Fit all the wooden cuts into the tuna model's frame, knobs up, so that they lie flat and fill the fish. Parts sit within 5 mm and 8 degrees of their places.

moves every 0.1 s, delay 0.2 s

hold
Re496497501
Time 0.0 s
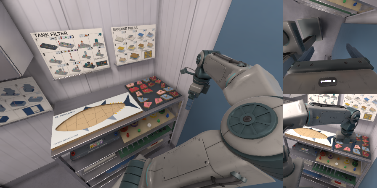C538 R566599359500600501564500577110e548537272 E450538

Re489493503
hold
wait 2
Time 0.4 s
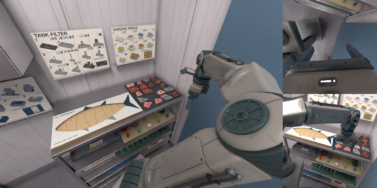C538 R566599359500600500564500577110e545535273 E450538

hold
B500500497
B500500490
B500500481
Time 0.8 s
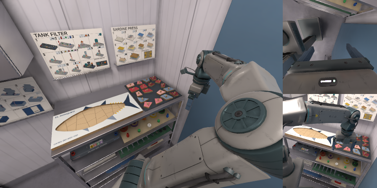C538 R566599359500600500564500577110e545535273 E450538

B500500472
B500500465
B500500458
R501500499 B500500451
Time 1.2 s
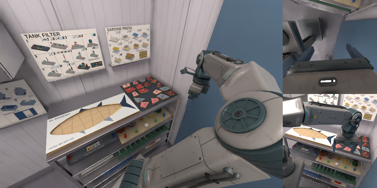C538 R566599359500600500564500577110e545535273 E450538

B500500445
B500500439
B500500434
B500500429
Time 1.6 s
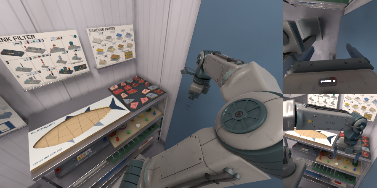C538 R567599358500600500564500577110e545535273 E450538

B500500424
B500500421
B500500418
B500500416
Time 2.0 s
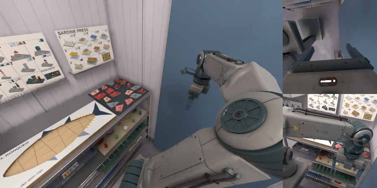C538 R567599358500600500564500577110e545535273 E450538

B500500413
B500500413
B500500413
B500500415
